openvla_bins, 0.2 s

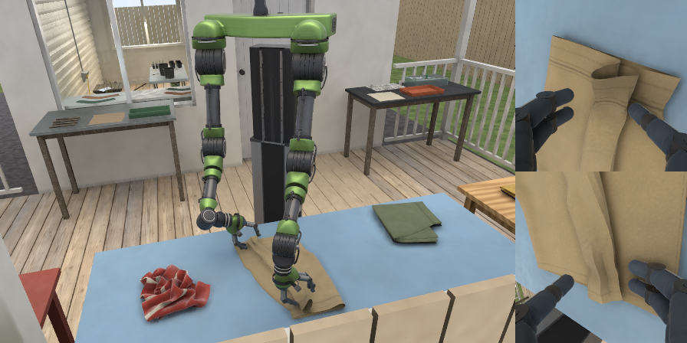R -30 300 1632, 56 67 49, -77 64 -1, 61, tips 0 -40 146, 12 38 146, -12 38 147. L 160 444 1335, 55 68 49, -74 67 -11, 61, tips 0 40 145, 12 -38 146, -12 -38 147. Base. Camera 1857, -4 -89 -45

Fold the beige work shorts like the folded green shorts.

133 126 123 122 119 140 140 128 125 128 128 130 128 128 130 128 128 123 131 123 122 141 140 128 130 128 128 126 128 128 126 128 128 128 128
